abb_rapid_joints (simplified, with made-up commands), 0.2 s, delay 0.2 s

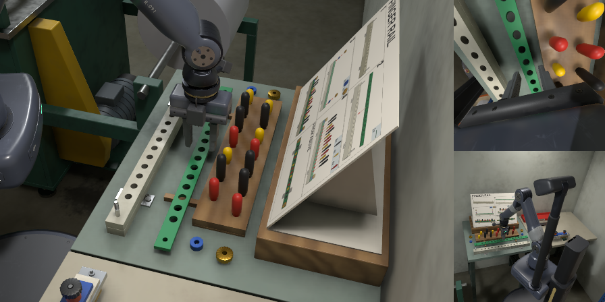R joints 3 47 94 0 39 -70, 494 -26 54, 0 -1 -100, 92 -38 0, 39. Torso joints 514. Base. Camera 389 -804 745, 15 72 -67, 99 -16 4
MoveAbsJ [3.4,47.2,94.1,-0.5,38.5,-70.4], v10, fine, tool0;
g_MoveTo 39.2;
Set_torso [514.1];
Set_base [0.0,0.0,0.0];

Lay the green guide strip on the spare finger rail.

MoveAbsJ [3.2,49.0,94.3,-0.5,36.5,-70.2], v40, fine, tool0;
Set_base [-0.2,0.0,0.0];
